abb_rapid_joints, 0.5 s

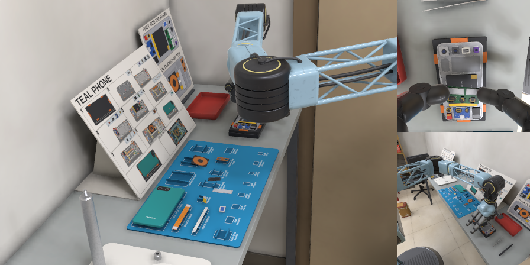R joints -35 92 -92 117 92 90 107, 604 -210 62, 1 -5 -100, -99 16 -2, 37, tips 0 -32 158, 30 117 164, 0 28 160, -30 115 165. Torso joints 560. Camera 318 1273 759, 27 -85 -46, -96 -27 -7
MoveAbsJ [-35.3,92.5,-92.0,117.3,91.7,90.1,107.3], vmax, fine, tool0;
g_MoveTo 36.7;
Set_thumb [0.0,-31.9,158.1];
Set_index [30.3,116.7,163.9];
Set_middle [0.0,28.1,160.0];
Set_ring [-30.3,115.0,165.1];
Set_torso [560.5];

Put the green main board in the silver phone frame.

MoveAbsJ [-31.4,93.3,-90.4,116.6,93.9,88.5,98.0], vmax, fine, tool0;
g_MoveTo 35.0;
Set_thumb [0.0,-31.7,157.2];
Set_index [30.3,121.2,159.9];
Set_middle [0.0,27.3,159.3];
Set_ring [-30.3,120.1,160.4];
Set_torso [553.2];
